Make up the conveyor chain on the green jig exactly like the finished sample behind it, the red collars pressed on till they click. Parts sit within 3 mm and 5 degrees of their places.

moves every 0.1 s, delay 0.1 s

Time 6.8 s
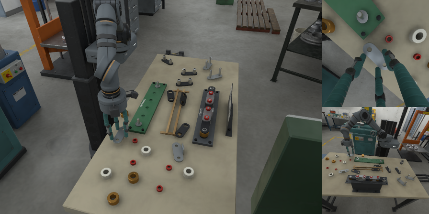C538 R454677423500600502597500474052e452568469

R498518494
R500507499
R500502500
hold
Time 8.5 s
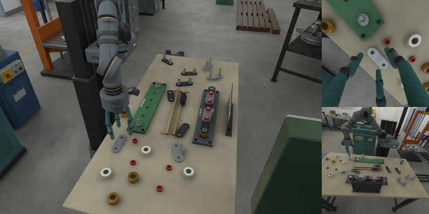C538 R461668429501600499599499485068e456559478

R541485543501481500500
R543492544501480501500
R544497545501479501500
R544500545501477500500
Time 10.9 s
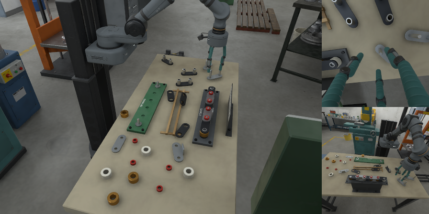C538 R573664545499600499463500593068e521561549

R514501512
R505500504500499499500
hold
R500500500500500499500
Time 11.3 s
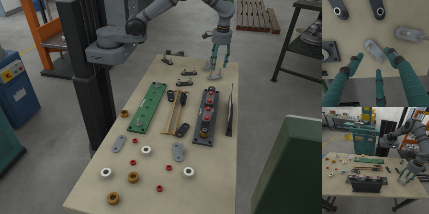C538 R579664550499600499458500591068e526565553

hold
hold
R500510497
R501520496500502500500
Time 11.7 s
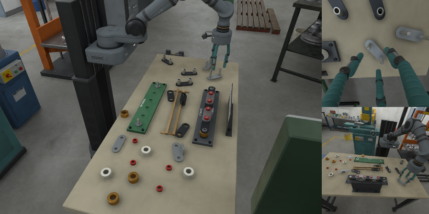C538 R579664550500600499458501591068e525565553

R501528496
R501531498501502499500
R500527498
R500520499
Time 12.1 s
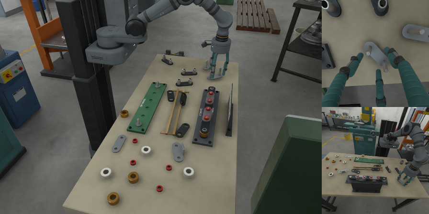C538 R579678548500600500461500592068e530571551

R500511500
hold
R500500500
hold
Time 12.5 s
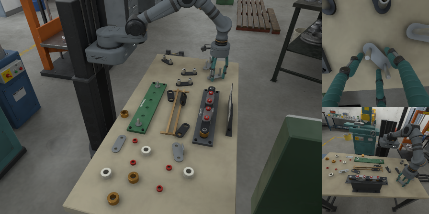C538 R579681548500600500461500592068e531573551

R500500500500500500476
hold
hold
hold
hold
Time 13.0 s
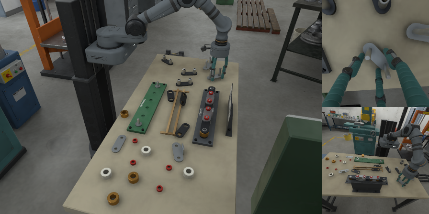C538 R579681548500600500461500592053e531573551

hold
hold
hold
R500498500
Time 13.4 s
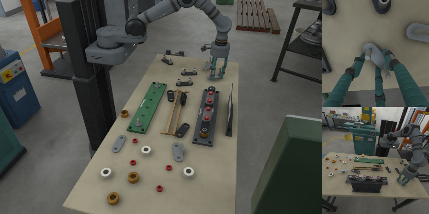C538 R579681548500600500461500592052e531573551

R497487498
R491474495500499500500
R476466487500495500500
R461465479500491501500
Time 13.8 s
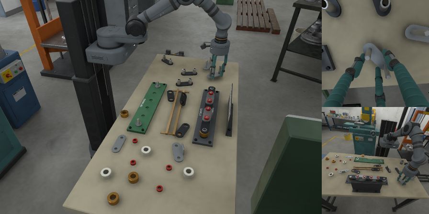C538 R577676547501600500460500592052e528568551

R451471473500487501500
R446481470500485501500
R444491470500483501500
R444497470500482502500
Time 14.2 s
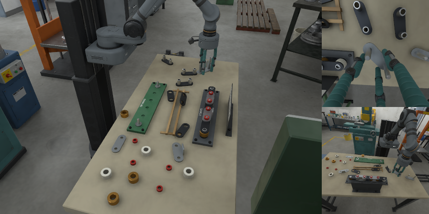C538 R558664536502600500444501583052e511552543

R443499469500482502500
R443499469500481501500
R443500469500481501500
R443500469500482502500
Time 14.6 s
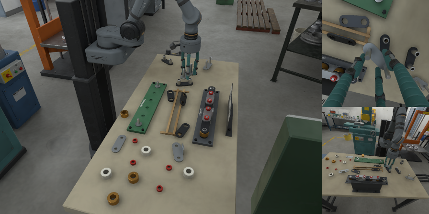C538 R533663523502600500423501564052e494544534

R444502470500483502500
R447505471500484501500
R458508477500488501500
R470510484500491501500e488502482
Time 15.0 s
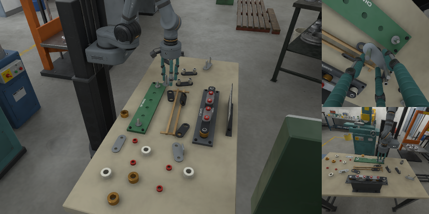C538 R509664510501600500409501542052e479541525

R478511488500493501500e489505479
R478511488500494501500e487506479
R477512488500495500500e487507480
R478513489500495500500e490508482
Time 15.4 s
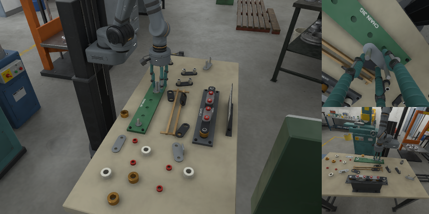C538 R497669503500600500405500530052e473543516

R485510492e494506487
R495504497500499500500
R500500500
hold
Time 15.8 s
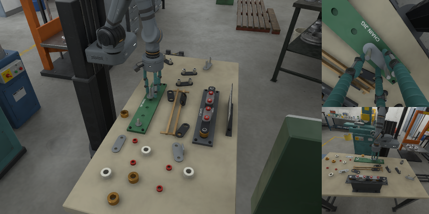C538 R490674500500600500403500526052e470545510

hold
R500503500
R501509500
R501511500
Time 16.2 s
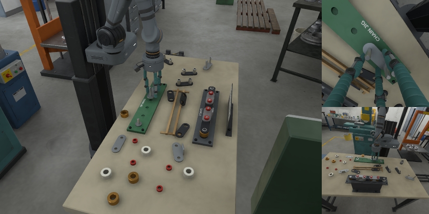C538 R490674500500600500403500526052e471545510

R501508500
R500505500e502505498
R500504500e499505498
R500502500e499503499
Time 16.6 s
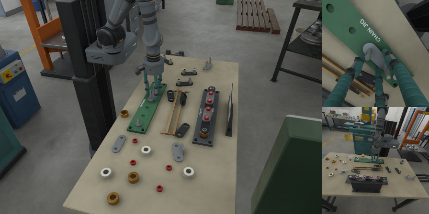C538 R491678500500600500403500526052e475548508

Re499501500
R500500500
hold
R500500500500500500516
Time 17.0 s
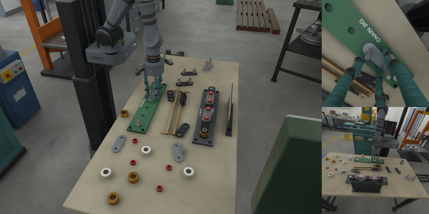C538 R491679500500600500403500526052e474549508

R500501500
hold
hold
hold
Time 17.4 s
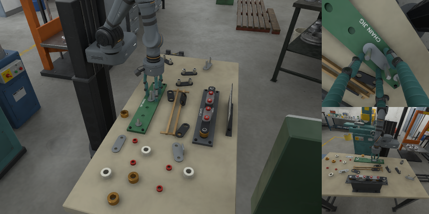C538 R491679500500600500403500526068e475549508

R501493501
R502481502e481490509
R507469507e471486516
R512462513500501500500e470486519
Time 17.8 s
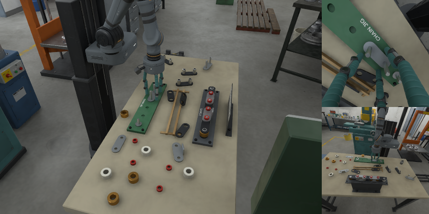C538 R492675500500600500403500526068e471547510

R522468522500503500500e485491519
R533481532501503500500e507497518
R540494539501503501500e524503518
R544499542500504501500e533505520
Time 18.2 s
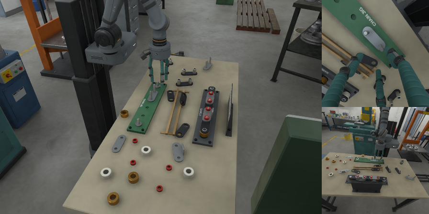C538 R500662509500600500404500529068e464542518

R543501543500504500500e538505523
R543501543501504499500e536506523
R544502542501504499500e533509522
R544501542500504499500
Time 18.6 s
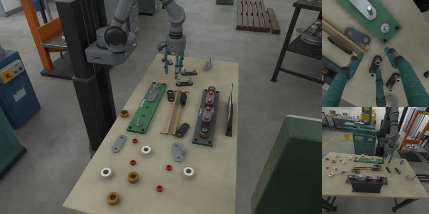C538 R520662528499600500406499534068e480545528

R543501542500504499500
R544501542501505499500
R544502542501505499500
R543501542500504499500
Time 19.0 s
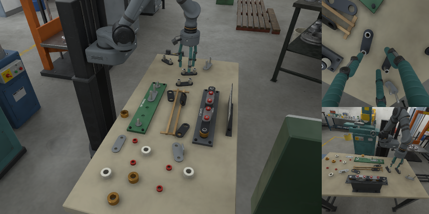C538 R539663547499600500409499541068e495550539

R543501543500503499500
R544501543500503499500
R543502541500504499500
R542501540500503499500
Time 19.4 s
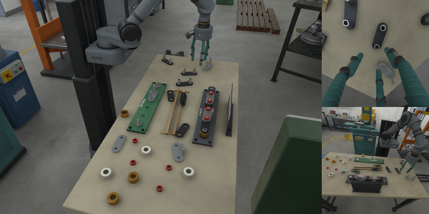C538 R558663566499600500411499546068e511558553

R536501534500502498500
R526501524500501498500
R514500513
R505499504
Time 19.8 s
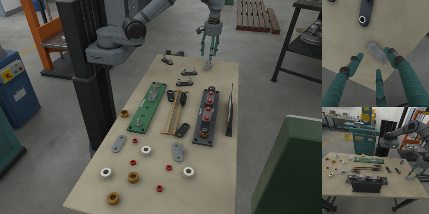C538 R573664581499600499413499550068e522567565

hold
hold
R500502500
R501510500
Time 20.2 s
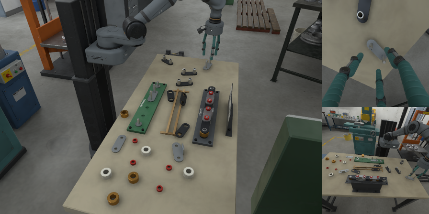C538 R575664582500600500413500550068e522568566

R501520500
R501528500
R501531500501501500500
R501527500
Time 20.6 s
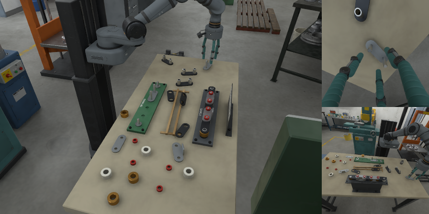C538 R575673582500600500413500550068e525574566

R500521499
R500511500
hold
hold
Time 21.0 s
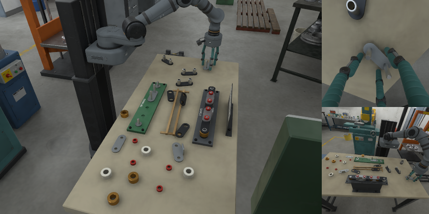C538 R575681582500600501414500550068e527577566

hold
R500500500500500500476
hold
hold
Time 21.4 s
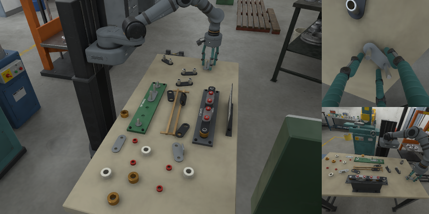C538 R575681582500600501414500550063e527577566

hold
hold
hold
hold
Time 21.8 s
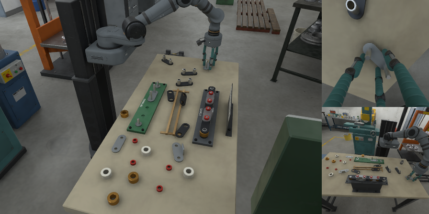C538 R575681582500600501414500550052e527577566

hold
R500498500
R499489498
R496476495
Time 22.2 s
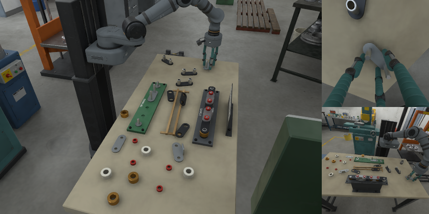C538 R575680582500600501414500550052e527576566

R486466484500499500500
R477462473500498500500
R469467462500498500500
R464477456500498501500
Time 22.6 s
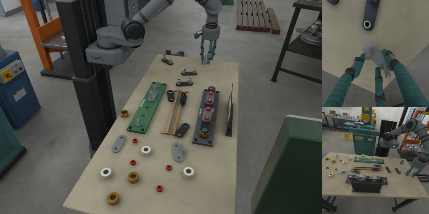C538 R568666573502600500413501549052e519565560

R461487454500497502500
R460493452500497502500
R459497451500497501500e468486465
R459498452500497501500
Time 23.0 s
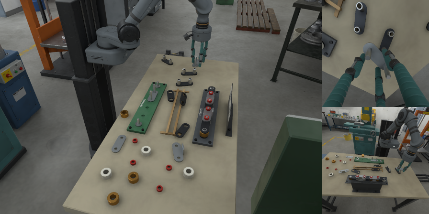C538 R549661550501600501410501544052e501552542

R459498451500496501500
R461499452500496501500
R461499453499496501500
R460499452499496501500
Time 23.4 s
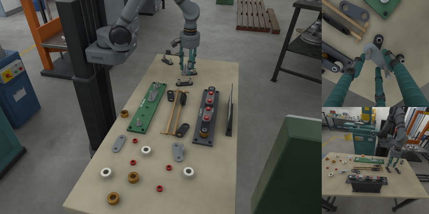C538 R531660528501600501408501539052e486547528

R460499452500497501500
R460499452500497501500
R461498452499497501500
R461498453499497501500
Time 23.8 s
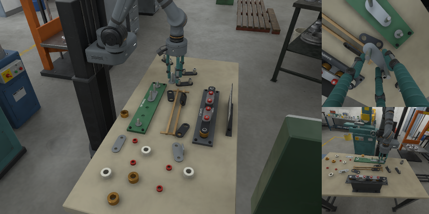C538 R516660510501600501406500534052e476545520

R460499452500496501500
R461499452500496500500
R461501452499497500500
R462506454499498500500
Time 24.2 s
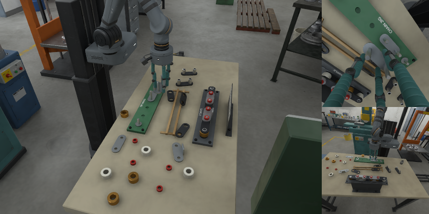C538 R496660486501600501404500529052e461544507

R465517457499498501500
R471527463499498501500
R482528476
R491522489
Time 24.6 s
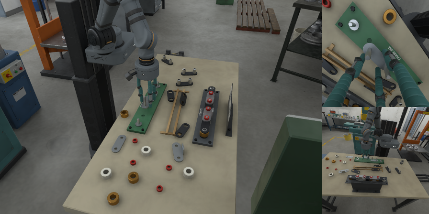C538 R484669471500600501403500526052e458548498

R497511498
hold
R501499500
hold
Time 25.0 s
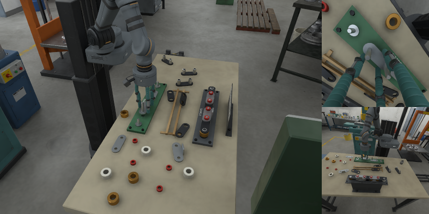C538 R483673469500600500403500526052e459551493

R501500500
R500505500500499500500
R500510500
R500510500
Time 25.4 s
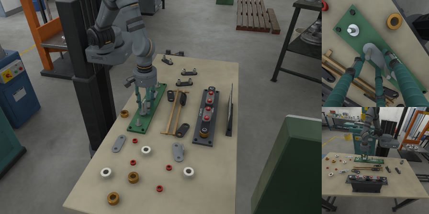C538 R483675469500600500403500525052e460551493

R500508500
R500505500
R500503500
R501502500
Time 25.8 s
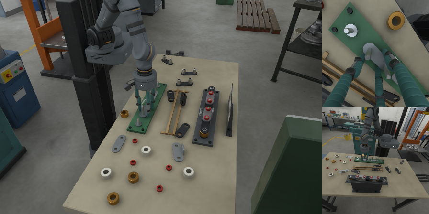C538 R483679469500600500403500525052e462554491

hold
hold
R500501500500500500516
hold
hold
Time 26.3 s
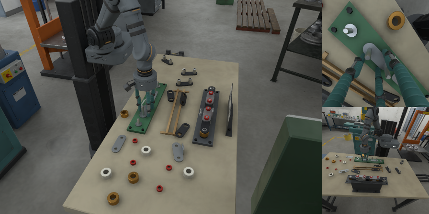C538 R483679469500600501403500525052e462554490

hold
hold
R500500500
hold
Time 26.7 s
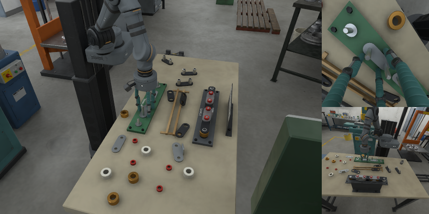C538 R483679469500600500403500525064e462554490

hold
R500492500
R500478500
R502467504
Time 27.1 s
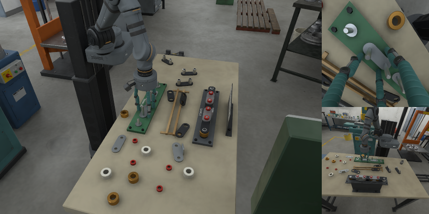C538 R483676469500600500403500525068e460551493

R506462510
R514469522500504500500
R524484537500510500500
R532496548501516501500e516495524
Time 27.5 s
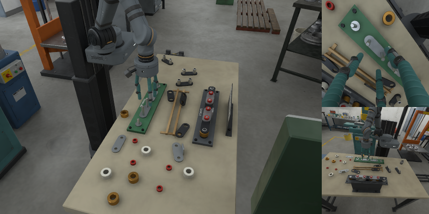C538 R486663474500600500404501528068e456545501

R536500554501520501500
R536501556501523500500
R536501556500524499500
R536502556500526500500
